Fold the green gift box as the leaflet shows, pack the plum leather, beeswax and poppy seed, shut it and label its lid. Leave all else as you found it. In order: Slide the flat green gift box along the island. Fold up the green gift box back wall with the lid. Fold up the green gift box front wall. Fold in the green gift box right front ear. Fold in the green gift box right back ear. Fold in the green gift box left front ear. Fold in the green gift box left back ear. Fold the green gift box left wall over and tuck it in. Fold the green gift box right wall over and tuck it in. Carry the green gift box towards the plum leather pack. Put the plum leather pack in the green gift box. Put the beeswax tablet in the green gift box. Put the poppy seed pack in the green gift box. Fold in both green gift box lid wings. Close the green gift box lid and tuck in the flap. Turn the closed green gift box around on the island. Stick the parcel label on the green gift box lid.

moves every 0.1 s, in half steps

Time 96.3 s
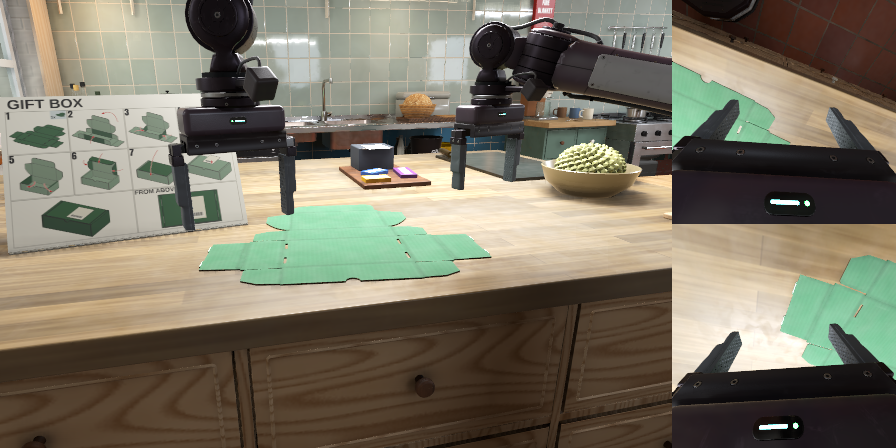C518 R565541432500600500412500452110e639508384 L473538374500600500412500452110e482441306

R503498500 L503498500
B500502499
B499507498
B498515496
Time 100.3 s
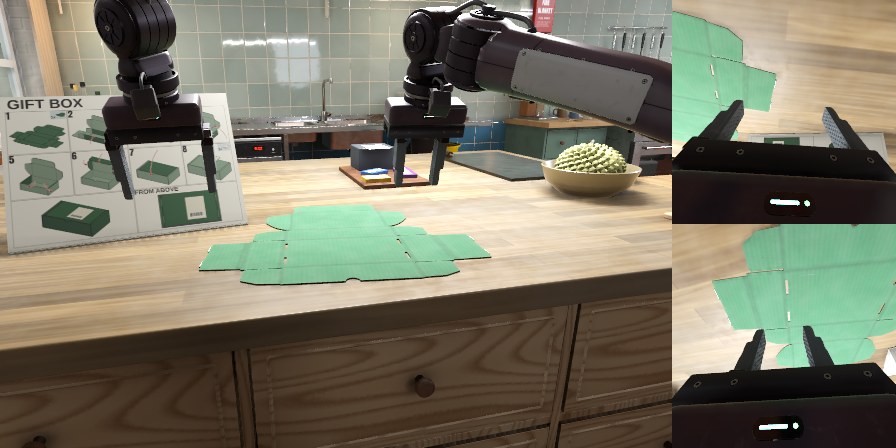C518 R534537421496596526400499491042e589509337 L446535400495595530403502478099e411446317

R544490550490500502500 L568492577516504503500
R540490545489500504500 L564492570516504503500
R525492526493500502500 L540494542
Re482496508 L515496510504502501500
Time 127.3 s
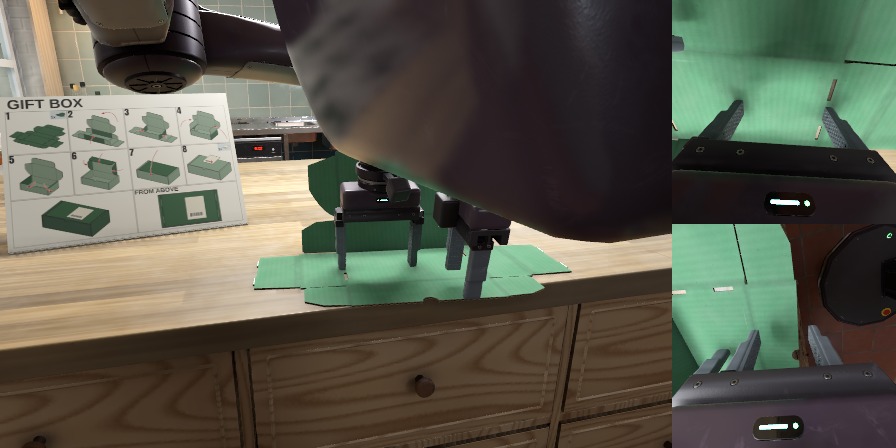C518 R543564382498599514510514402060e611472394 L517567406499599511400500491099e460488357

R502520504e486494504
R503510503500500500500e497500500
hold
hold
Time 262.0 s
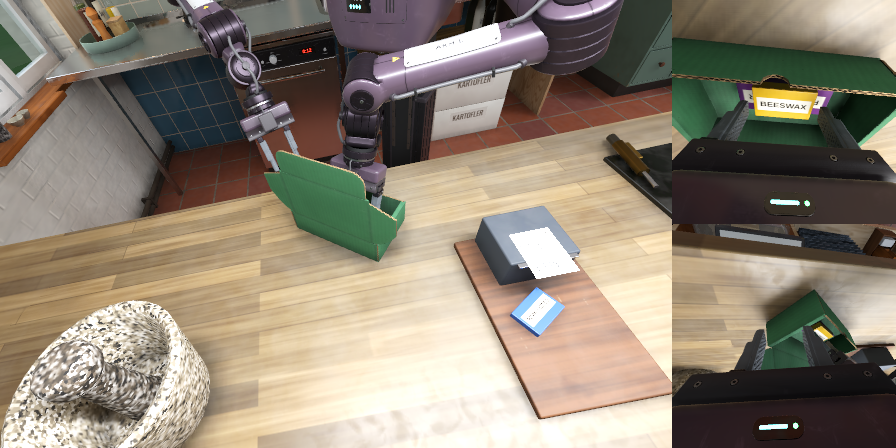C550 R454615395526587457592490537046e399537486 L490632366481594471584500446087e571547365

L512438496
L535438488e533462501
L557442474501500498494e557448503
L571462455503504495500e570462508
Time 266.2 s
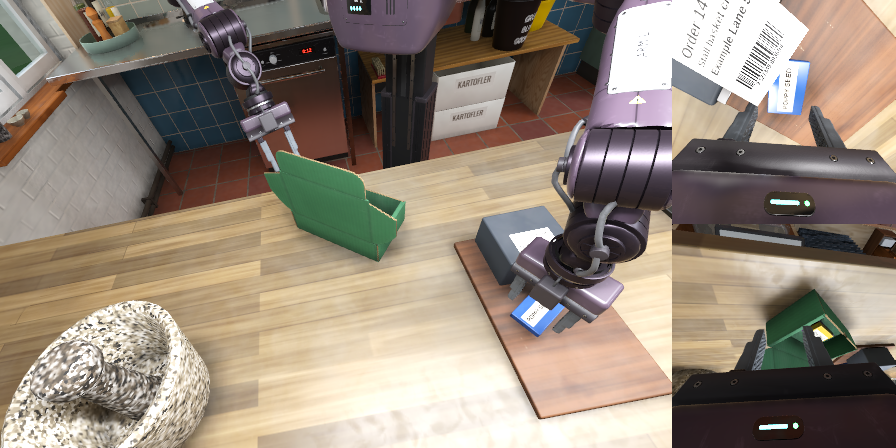C550 R454615394526587458592490537046e399537487 L561631302500600500561500420064e590538368

L502536504
L499526504500500500500
L499520504
L499510504
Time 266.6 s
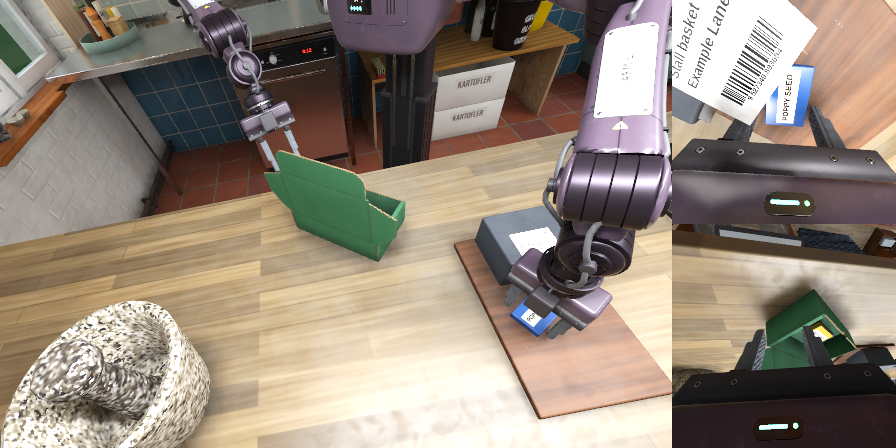C550 R454615394526587457592490537046e399537487 L561637302500600500561500421064e588542367

hold
hold
L500496503500500500479
hold
L499498504
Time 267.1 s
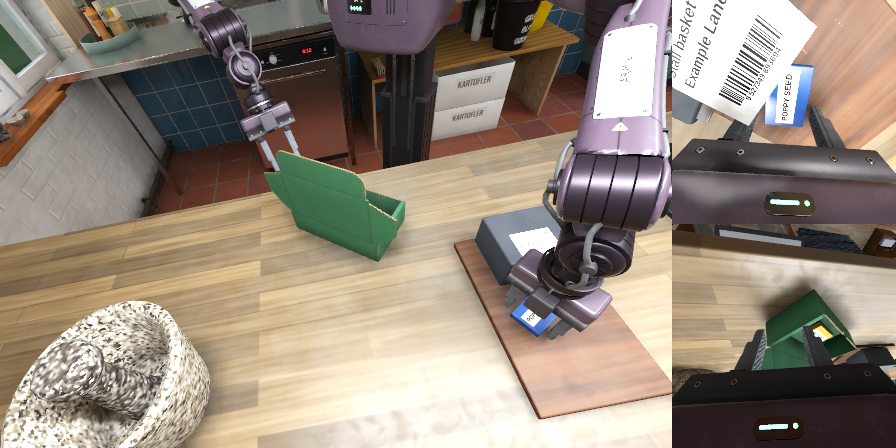C550 R454615394526587457592490537046e399537487 L561637301500600500561500421064e587542367

hold
hold
hold
hold
L500490503500500500492
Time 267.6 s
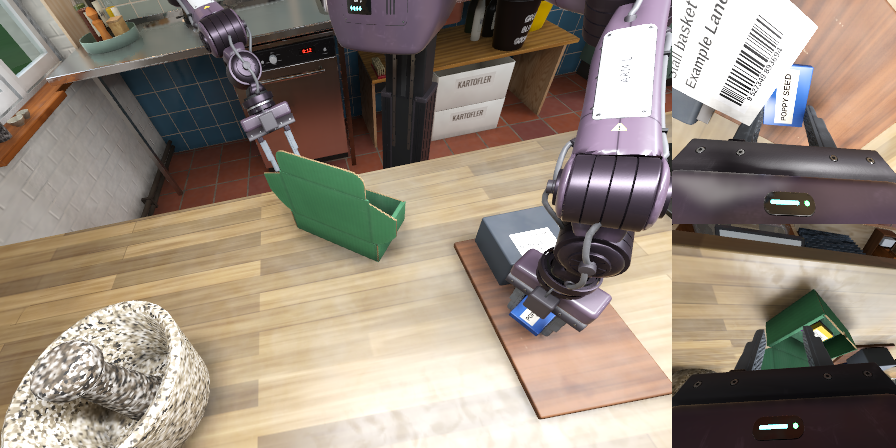C550 R454615394526587457592490537046e399537487 L561637302500600500561500421049e587542367

L499480502
L493468495494500501500
L491462491490500500500
L493474495493500500500
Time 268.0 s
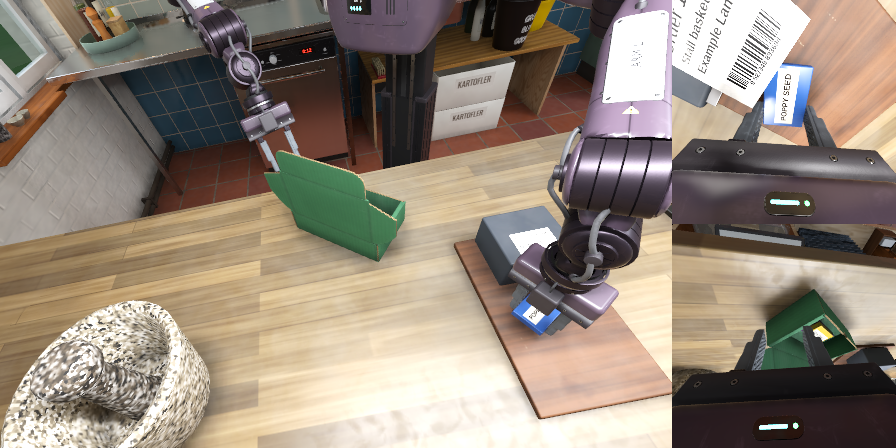C550 R454615394526587458592490537046e399537487 L560632300500600496561497421049e590539368

hold
hold
L500498503
L500494500497500500500
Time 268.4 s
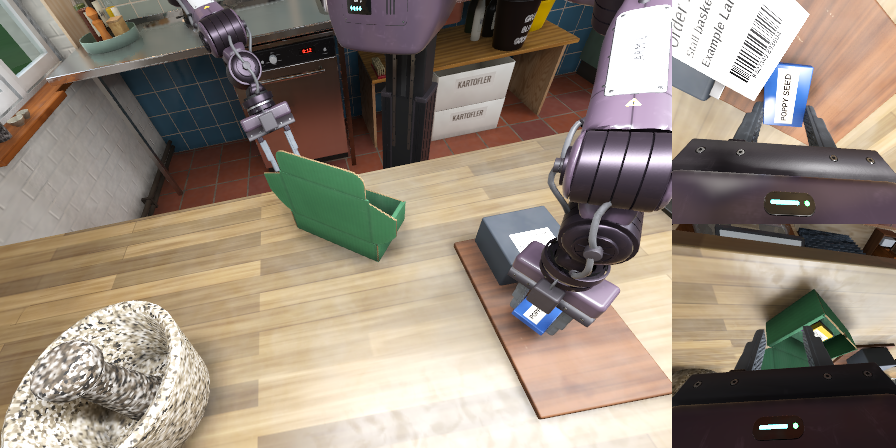C550 R454615394526587458592490537046e399537487 L560631300500600495561497421049e590539368

L500482483487500501500
L499466467480500501500
L491442474480508501500
L481422489483518500500e517464507
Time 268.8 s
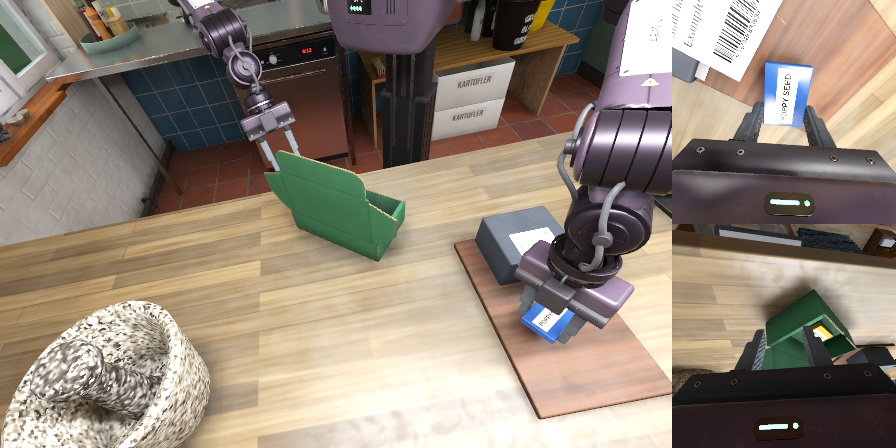C550 R455615394526587458592490537046e399537487 L559624294499599484559488420049e594536369

L470424511492528497500
L459438530502534497500
L453468550506536495500
L450490568506536495500
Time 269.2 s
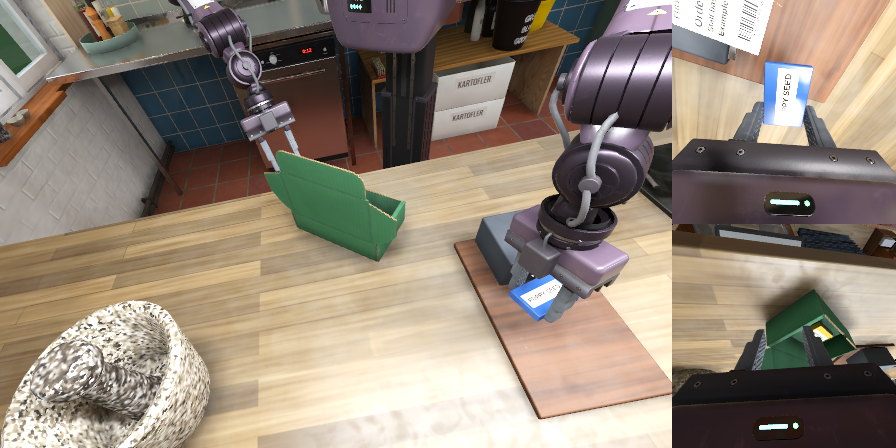C550 R454615395526587457592490537046e399537487 L551611299497598483538485409049e596530370

L450498585505536496500e513490506
L449498596505536496500e508482506
L446500601505534496500e499486502
L443502599508534496500e488490496
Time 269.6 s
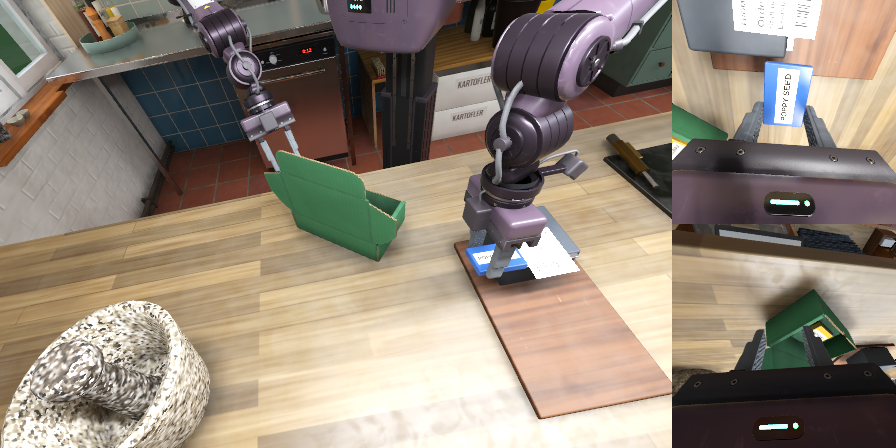C550 R455615395526587457592490537046e399537486 L540611318496599487511488401049e599527372

L438502591508536496500e476482493
L435502582505536496500e464478489
L435506579505536496500e456488486
L434508581506536495500e445494484
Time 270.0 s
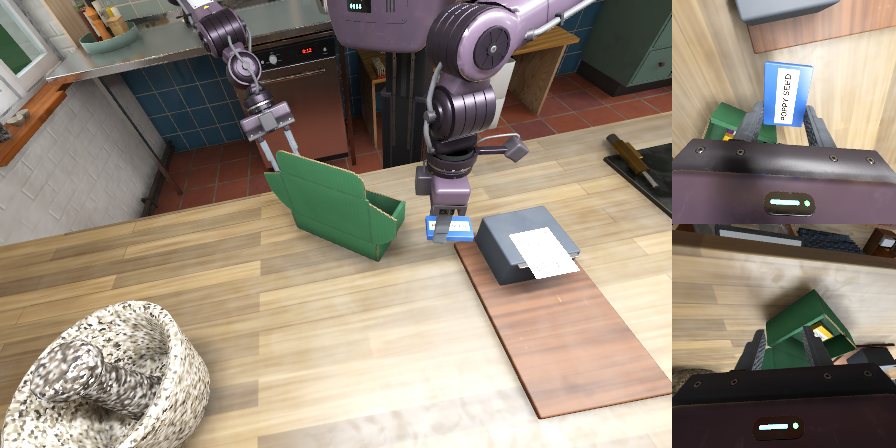C550 R454615394526587457592490537046e399537486 L527612335497600492487491401049e593524370

L433510578506536495500e443494484
L431510574505536496500e437496485
L427512569507534497500e429498487
L426514563507534497500e419498490
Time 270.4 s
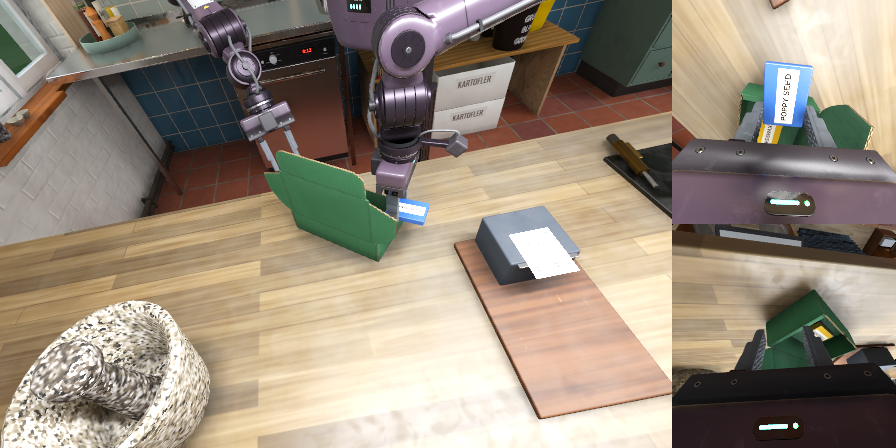C550 R454615395526587457592490537046e399537486 L510615353499600498458497410049e580523367

L427516556504524498500
L426518553501514498500
L429520545
L435526540
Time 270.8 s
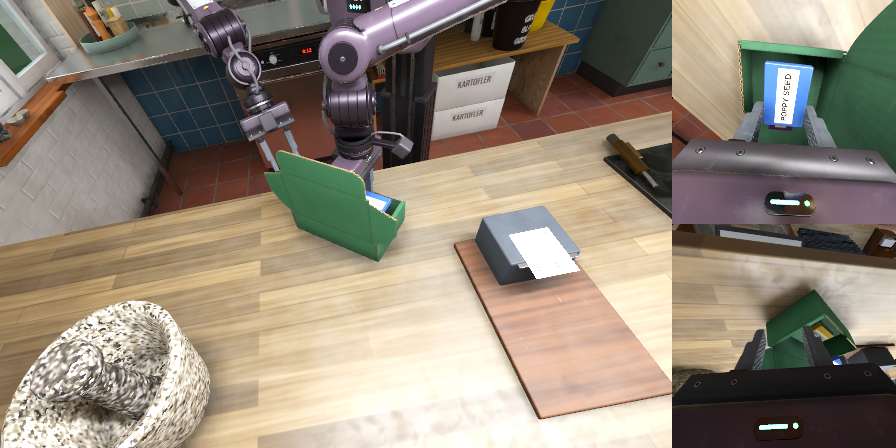C550 R454615395526587457592490537046e399537486 L495619363501600499446500416049e563524366

L451538532
L468546521
L485544511
L497538505
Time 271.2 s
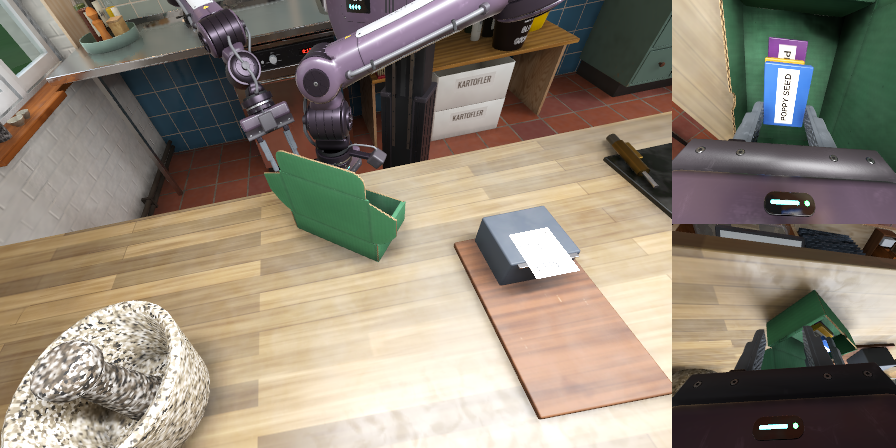C550 R454615395526587457592490537046e399537486 L485629369501600500446500416049e553530367

L503530500
L504522501500500500513
L502510501
L502502501
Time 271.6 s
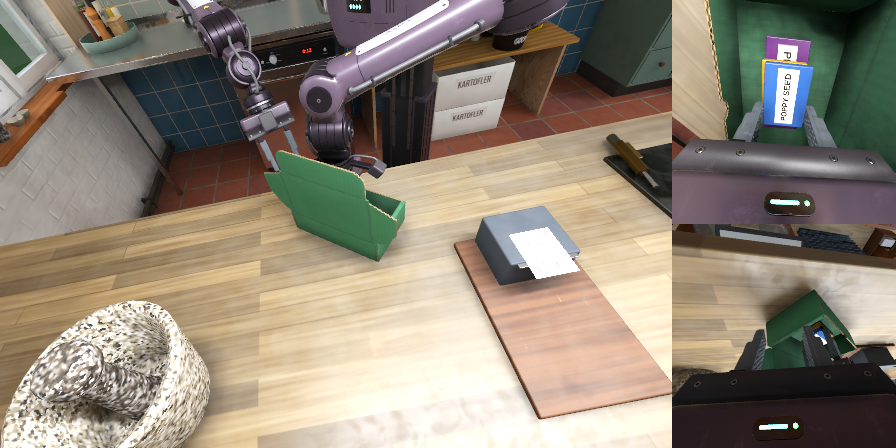C550 R454615395526587457592490537046e399537487 L485634368500600500446500416049e552533367

hold
hold
hold
hold
hold
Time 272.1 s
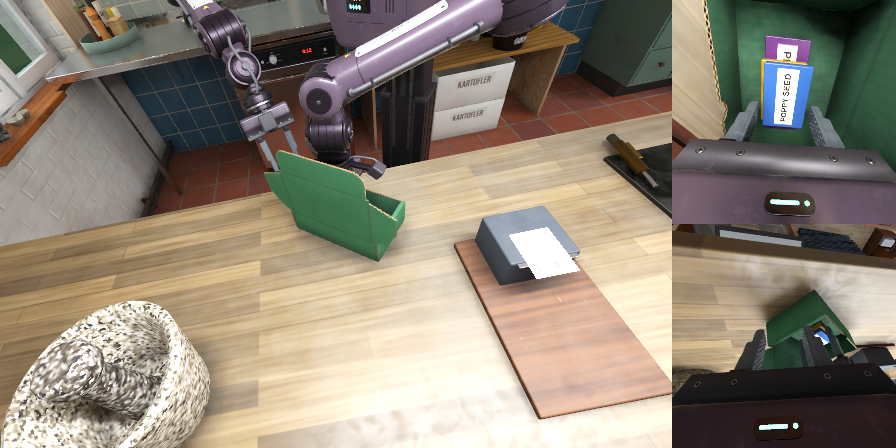C550 R454615395526587457592490537046e399537487 L485634368500600499446500416062e552533367

hold
hold
L506498499
hold
hold
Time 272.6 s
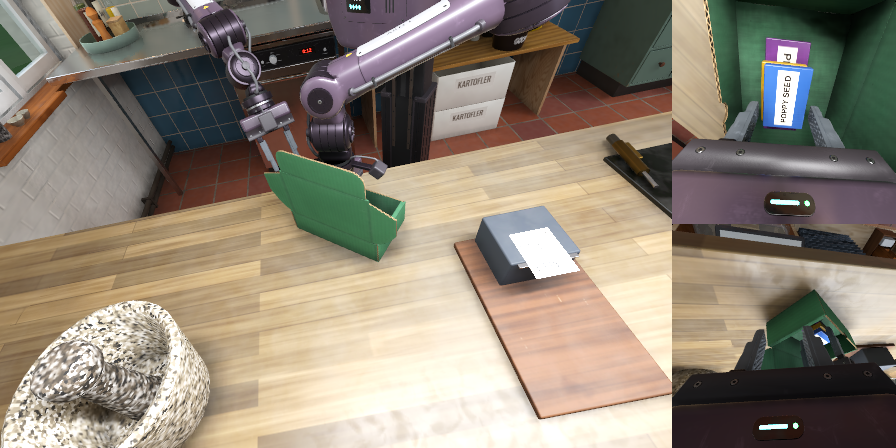C550 R454615395526587457592490537046e399537486 L486634368500600499446500416062e552533367

hold
L502484501e496488502
L503468500e502478501
L508454499
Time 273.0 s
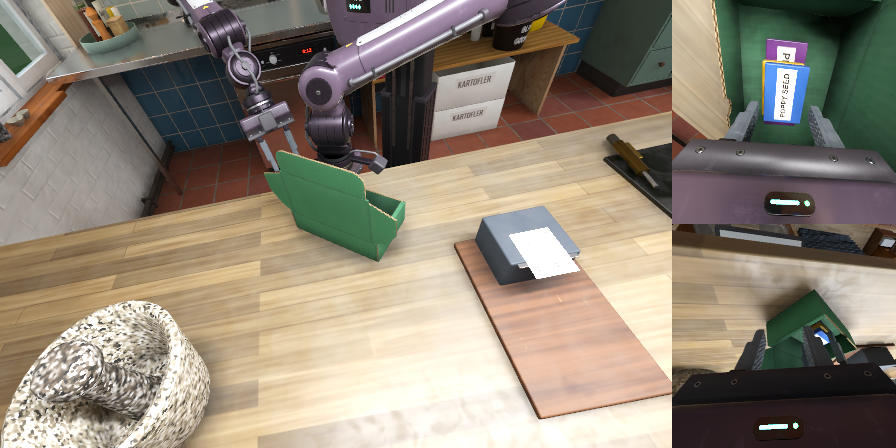C550 R454615395526587457592490537046e399537487 L486629368500600499446500416062e553530367

R502498501500498500504 L518448495
R496494502496494499500 L536444486
R492490501492490497506 L555448477502500504500e559462500
R487488501489486495500 L567458467511500515500
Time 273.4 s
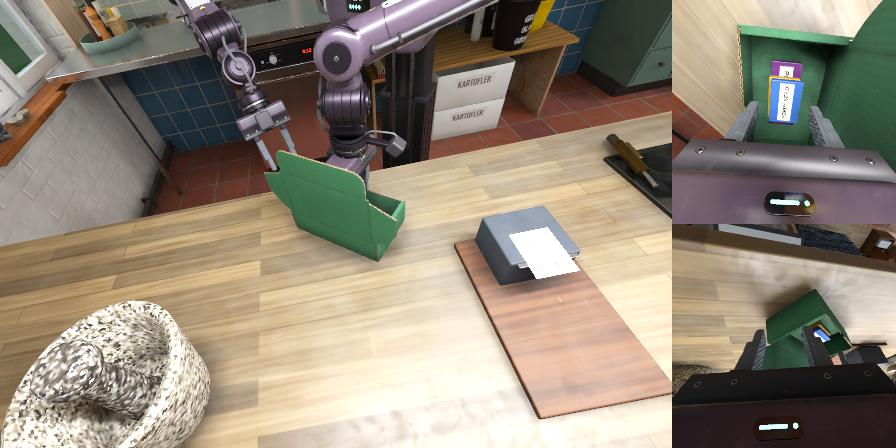C550 R452614395530584456590490543048e398537489 L494618364498600501446499416062e563523366

R482484497486484492508 L574466457519500528500
R480484493486482492500 L570472452522500535500
R481486489486480492500 L563474452522500535500
R480488486486480492500 L555476453522502535500
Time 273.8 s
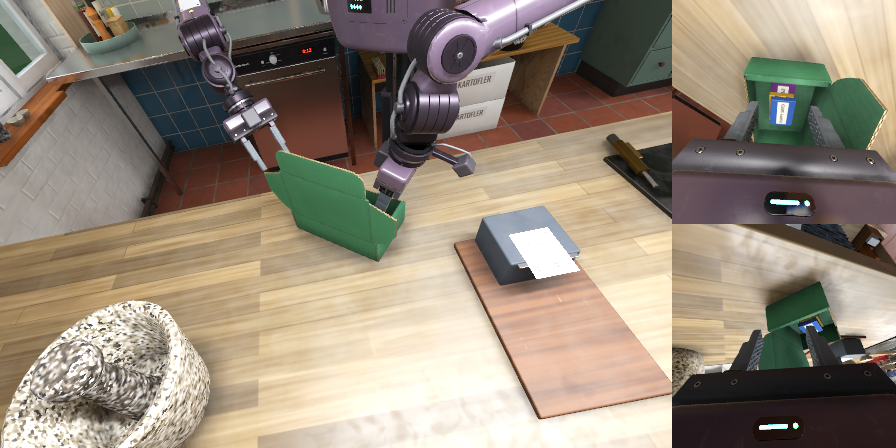C550 R448611393542577452582490556054e398538496 L509612353472595517446499416062e592526369

R477488484486482492505 L547476454524500536496
R477488481486482492500 L539476459524500536500
R479488478486482492500 L530476460522500535490
R480490476486482492500 L519476455523500533500e501510498
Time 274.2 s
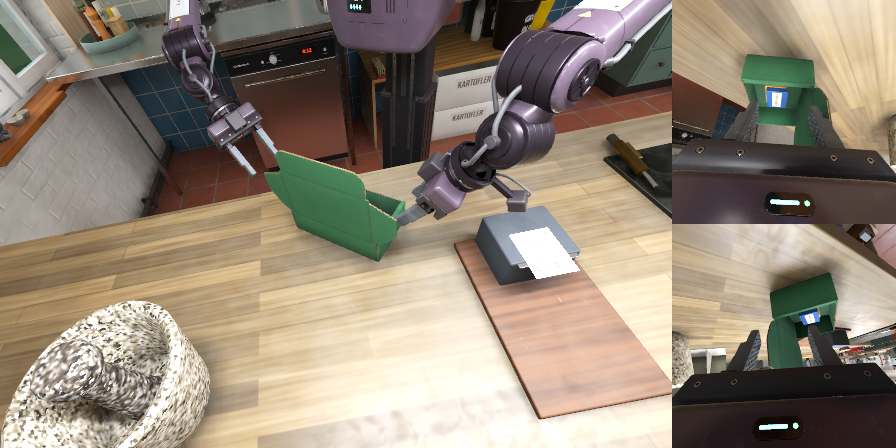C550 R443609388553569451573493568059e398539496 L517607344449579532446500416057e605531374

R478492475486482492504 L509476445523500533488e479508485
R478494472486480492500 L494478435522500535500e454510475
R476494471486480492500 L482482436522500535500
R477494470486482492500 L473490466516500523500
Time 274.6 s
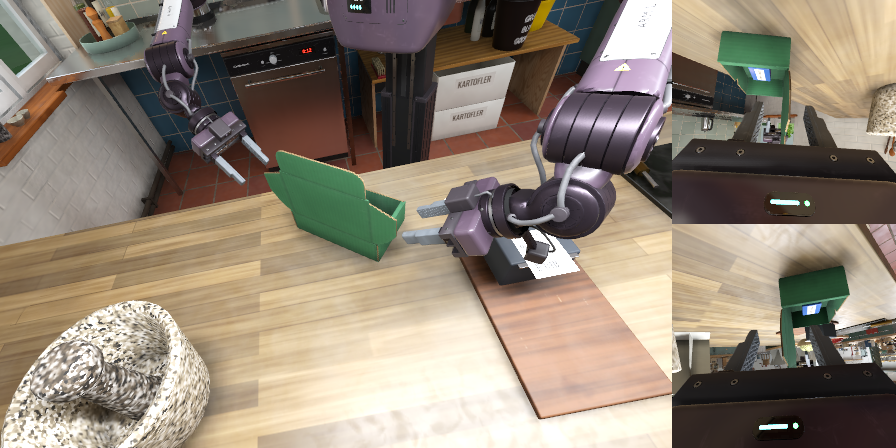C550 R438608381564561453562496578063e398540490 L515603330431558544446500416050e597534370

R480496469486484492500 L469500503508500513500
R482496466489486495500 L462506527503500507500
R484496460492490497500 L459514535
R493498444495494497500 L457516533
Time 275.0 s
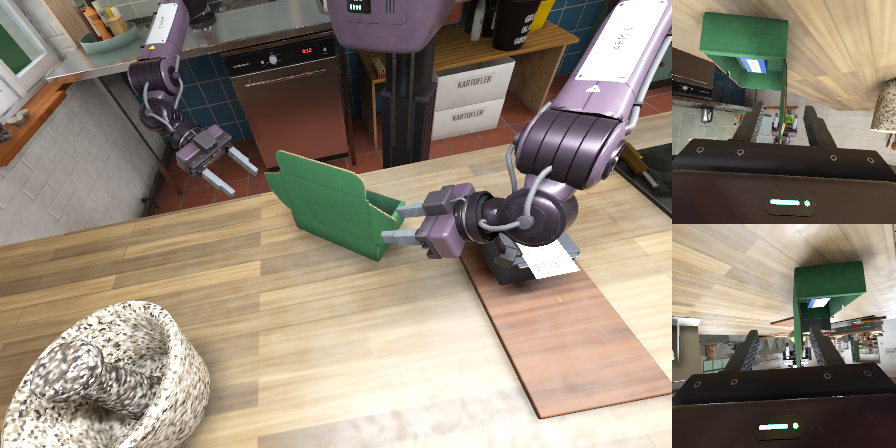C550 R434607372571555455554500584063e400542480 L506605335429554545446500416050e595538369

R504500435498498499500 L460516528
R521500449 L464514524
R532500471 L468514524
R532498486e509500477 L476510524
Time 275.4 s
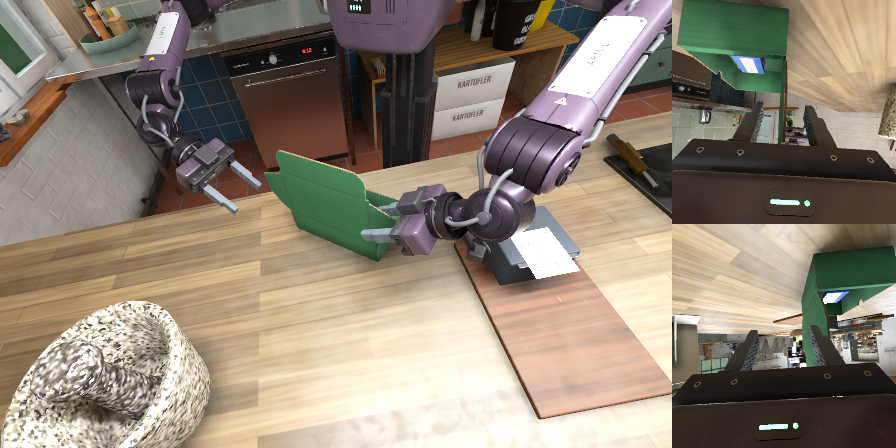C550 R439608361571554455553500585063e404543469 L498609339429554545446500416050e594542369

R526496494 L483506520500500500460
R516496499 L491506523500500500460
R506500502 L496506527500500500460
L494502513
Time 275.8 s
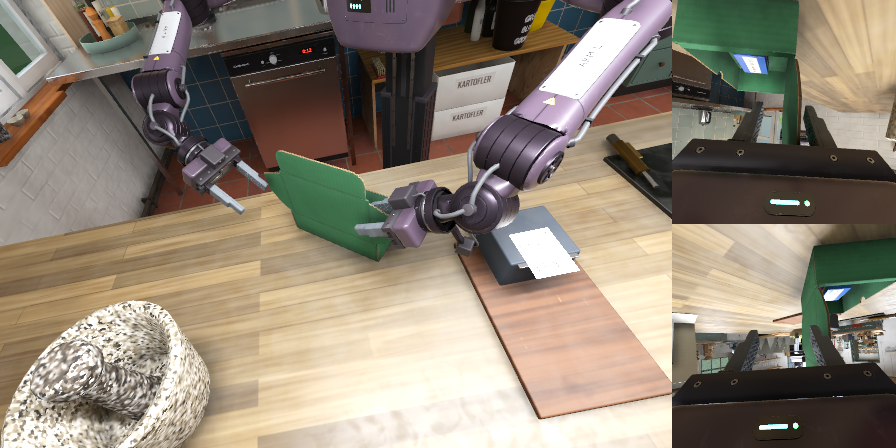C550 R442607360571554455554500584063e405543468 L497611343429554545446500416045e595543370

L491500496
L493498493500500500463
hold
hold
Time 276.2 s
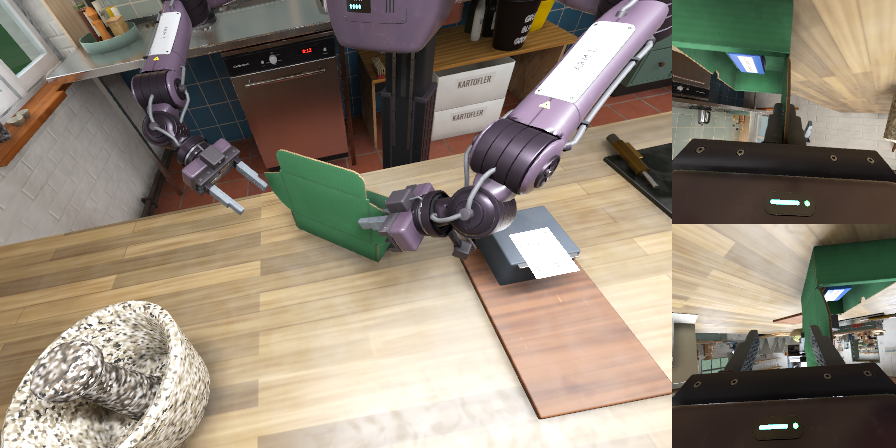C550 R442607360571554455554500584063e405543468 L495611342429554546446500416003e594543369

hold
hold
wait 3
R499500504 L499498504
R497500505 L498498506
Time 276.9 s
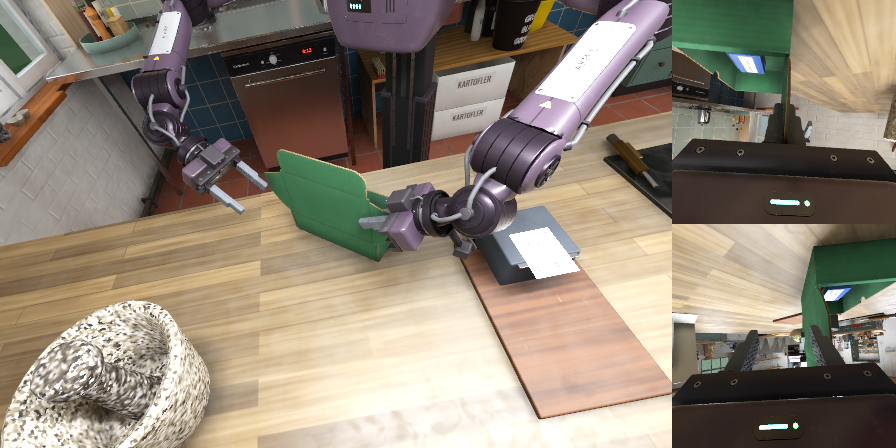C550 R442607360571554455554500584063e405543468 L495611342429554545446500416002e594543369

hold
hold
R505498513
R513496524
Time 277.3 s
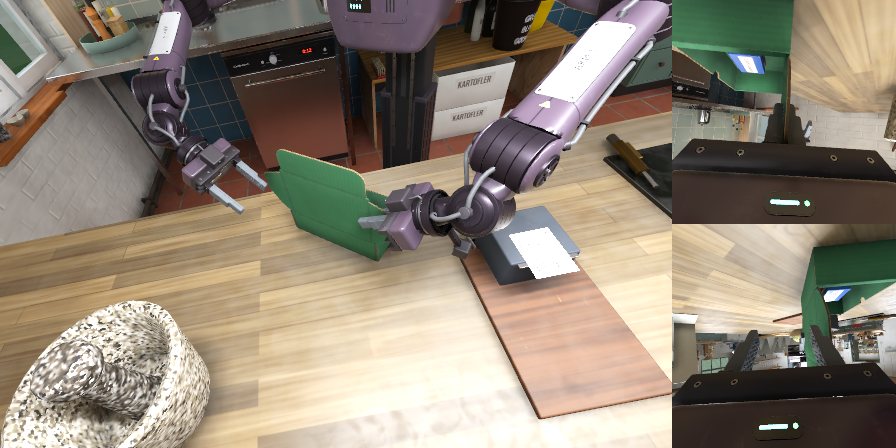C550 R442607361571554455553500585063e404543469 L495611342429554545446500416002e594543369

R520498531500502500500
R526498533
R533498526
R540498516
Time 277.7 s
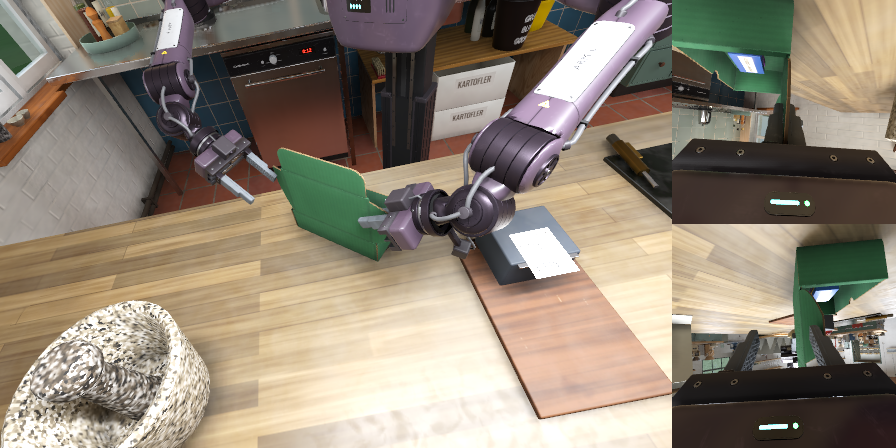C550 R447607367570555454554500584063e402544475 L495611342429554546446500416002e594543369

R545498505
R548498497
R546498491
R542498485
